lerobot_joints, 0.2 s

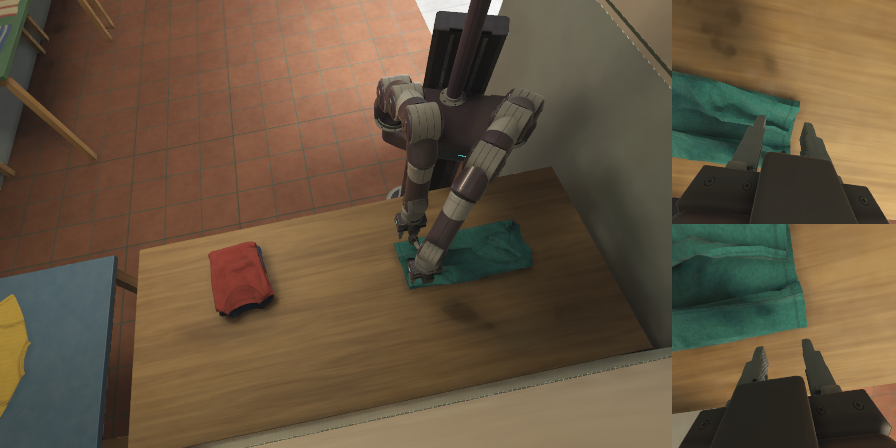R joints -21 54 -4 121 0 9 -3, 386 -66 896, -1 0 -100, 41 -91 0, 46. L joints -21 62 11 63 0 43 46, 543 0 904, 1 -1 -100, 41 -91 1, 47. Torso joints 792. Base. Camera 940 -102 2073, -41 -17 -90, -24 97 -7
{"right_j1.pos": -20.8, "right_j2.pos": 54.0, "right_j3.pos": -3.7, "right_j4.pos": 121.3, "right_j5.pos": -0.1, "right_j6.pos": 8.6, "right_j7.pos": -3.3, "right_grip.pos": 49, "left_j1.pos": -21.4, "left_j2.pos": 62.3, "left_j3.pos": 10.9, "left_j4.pos": 63.3, "left_j5.pos": 0.1, "left_j6.pos": 42.9, "left_j7.pos": 45.6, "left_grip.pos": 49, "t1.pos": 791.7, "forward.pos": 0.0, "left.pos": 0.0, "turn_left.pos": 0.0}

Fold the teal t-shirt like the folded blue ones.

{"right_j1.pos": -20.7, "right_j2.pos": 54.3, "right_j3.pos": -3.7, "right_j4.pos": 121.0, "right_j5.pos": -0.2, "right_j6.pos": 8.6, "right_j7.pos": -3.3, "right_grip.pos": 49, "left_j1.pos": -21.4, "left_j2.pos": 62.6, "left_j3.pos": 10.9, "left_j4.pos": 63.0, "left_j5.pos": 0.1, "left_j6.pos": 43.0, "left_j7.pos": 45.6, "left_grip.pos": 49, "t1.pos": 792.7, "forward.pos": -0.1, "left.pos": 0.1, "turn_left.pos": 0.0}
